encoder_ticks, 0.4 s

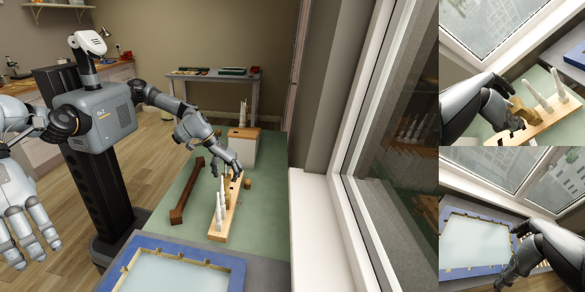R joints 43 134 -41 111 108 -54 34, 471 -546 382, 0 0 -100, 91 -42 0, 96, tips 17 -13 122, 29 106 123, 6 107 125, -18 107 121. L joints 70 18 -57 81 33 -89 72, 661 -66 194, 0 -1 -100, -100 -9 0, 54, tips 17 -12 124, 27 -82 125, 6 -82 125, -13 -40 67. Torso joints 574. Base. Camera 872 -683 703, -30 81 -50, 94 34 -2
2534,3573,1585,3313,3273,1428,2432,96,17,-13,122,29,106,123,6,107,125,-18,107,121,2841,2256,1397,2971,2428,1036,2865,54,17,-12,124,27,-82,125,6,-82,125,-13,-40,67,574,0,0,2048

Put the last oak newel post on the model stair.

2534,3573,1585,3313,3273,1428,2432,96,17,-13,122,29,106,124,6,107,125,-18,107,121,2836,2254,1394,2969,2423,1042,2867,54,17,-12,124,26,-82,125,6,-82,125,-13,-40,67,574,0,0,2048
